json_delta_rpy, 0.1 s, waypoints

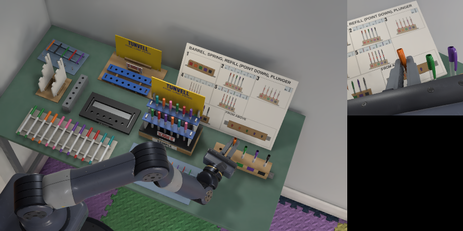R 564 -464 137, 98 -18 5, -18 -98 1, 9. Base. Camera -286 -540 1689, 48 17 -86, 41 -91 4

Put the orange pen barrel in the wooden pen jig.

{"arm": {"position": {"x": -0.5, "y": -1.5, "z": -4.3}, "rotation": {"roll": 0.3, "pitch": -0.2, "yaw": 0.3}, "grip": 0.00}, "base": {"forward": -0.3, "left": -0.1, "turn_left": 0.0}}
